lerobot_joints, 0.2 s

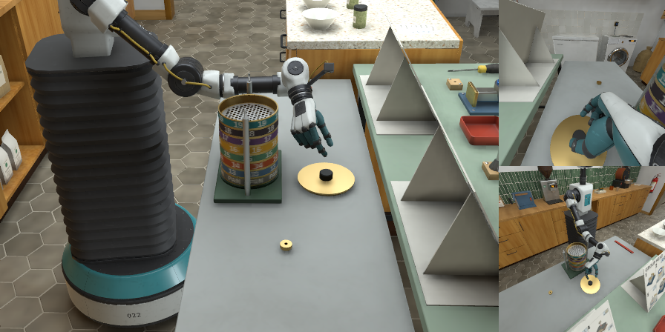R joints 43 10 50 -43 -78 127, 613 -475 102, 49 -30 -82, -45 -89 6, 29, tips 15 16 125, 15 77 125, 6 44 74, -10 40 66, -21 39 60. Torso joints 328. Base. Camera 296 -1757 878, 7 84 -54, 99 -10 -2
{"j1.pos": 42.8, "j2.pos": 10.1, "j3.pos": 50.4, "j4.pos": -43.1, "j5.pos": -78.4, "j6.pos": 126.7, "grip.pos": 30, "thumb_x.pos": 14.9, "thumb_y.pos": 16.4, "thumb_z.pos": 124.7, "index_x.pos": 15.0, "index_y.pos": 77.1, "index_z.pos": 125.3, "middle_x.pos": 6.2, "middle_y.pos": 43.6, "middle_z.pos": 74.2, "ring_x.pos": -10.1, "ring_y.pos": 40.5, "ring_z.pos": 66.5, "little_x.pos": -21.4, "little_y.pos": 39.1, "little_z.pos": 59.7, "t1.pos": 328.1, "forward.pos": 0.0, "left.pos": 0.0, "turn_left.pos": 0.0}

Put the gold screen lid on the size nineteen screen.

{"j1.pos": 46.6, "j2.pos": 10.3, "j3.pos": 41.6, "j4.pos": -41.6, "j5.pos": -78.3, "j6.pos": 134.0, "grip.pos": 30, "thumb_x.pos": 14.8, "thumb_y.pos": 17.0, "thumb_z.pos": 124.5, "index_x.pos": 15.0, "index_y.pos": 77.1, "index_z.pos": 125.2, "middle_x.pos": 6.1, "middle_y.pos": 43.7, "middle_z.pos": 74.2, "ring_x.pos": -10.3, "ring_y.pos": 40.4, "ring_z.pos": 65.8, "little_x.pos": -21.1, "little_y.pos": 39.2, "little_z.pos": 59.0, "t1.pos": 328.1, "forward.pos": -0.1, "left.pos": 0.1, "turn_left.pos": 0.0}
